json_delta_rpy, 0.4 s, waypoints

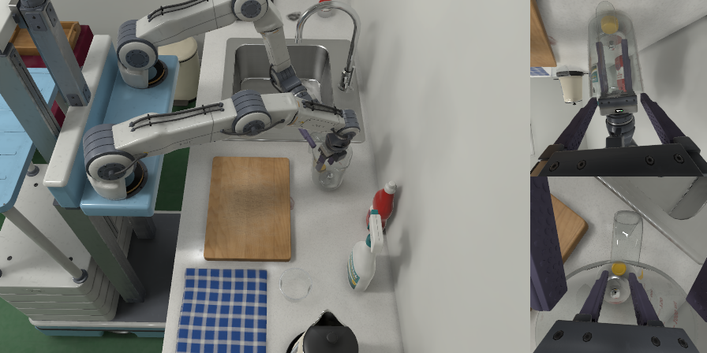R 824 33 961, -10 16 -98, 85 53 0, 37. L 813 56 1066, 52 -81 -28, 84 54 1, 80. Camera 634 -798 2110, 0 56 -83, 100 1 1

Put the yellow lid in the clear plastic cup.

{"right": {"position": {"x": -3.1, "y": 5.4, "z": -32.6}, "rotation": {"roll": 0.0, "pitch": -0.1, "yaw": 0.2}, "grip": 0.43}, "left": {"position": {"x": -0.3, "y": -0.3, "z": -1.2}, "rotation": {"roll": 0.1, "pitch": 0.3, "yaw": -0.1}}}
